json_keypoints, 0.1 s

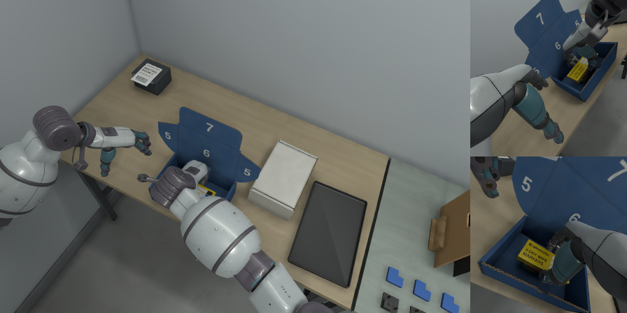R 668 32 72, 0 -1 -100, 100 0 0, 51, tips 22 21 153, 30 92 155, 6 93 154. L 617 234 158, 0 1 -100, -90 43 0, 119, tips 21 14 152, 29 -127 154, 5 -130 155. Base. Camera 284 -232 987, 52 18 -84, 45 -89 8
{"right": {"points": [668.3, 33.0, 191.8, 632.7, 32.3, 71.9, 703.4, 32.4, 71.7], "thumb": [21.7, 21.4, 153.0], "index": [29.9, 92.3, 154.6], "middle": [5.8, 92.7, 154.2]}, "left": {"points": [616.4, 233.0, 278.2, 553.7, 263.2, 158.3, 679.5, 204.1, 158.1], "thumb": [21.2, 14.0, 151.7], "index": [29.5, -127.0, 154.4], "middle": [5.4, -130.2, 154.9]}, "base": [0.0, 0.0, 0.000]}

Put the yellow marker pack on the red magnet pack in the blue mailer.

{"right": {"points": [668.3, 33.1, 192.0, 640.2, 32.4, 72.1, 695.9, 32.4, 71.9], "thumb": [22.0, 30.4, 151.7], "index": [29.8, 86.4, 153.6], "middle": [5.9, 89.9, 153.2]}, "left": {"points": [618.4, 236.7, 279.2, 555.3, 263.2, 158.6, 681.9, 206.3, 159.8], "thumb": [21.2, 10.5, 152.2], "index": [29.6, -127.7, 154.0], "middle": [5.4, -129.2, 154.4]}, "base": [-0.1, 0.1, 0.000]}
